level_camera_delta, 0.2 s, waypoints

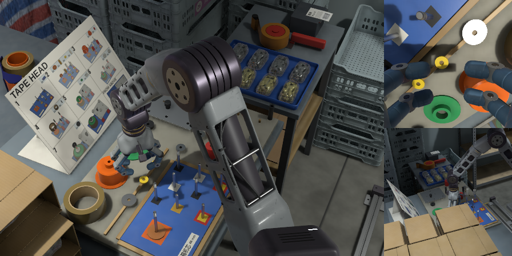R -151 1066 879, 0 100 0, -94 0 -34, 36, tips 18 -26 131, 18 26 131, -18 26 131, -18 -26 130. Base. Camera 1169, 0 72 69, 100 0 0

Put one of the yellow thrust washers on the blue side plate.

R495526516501453500499t500500499i500501500m500500500r500501500 B500500500
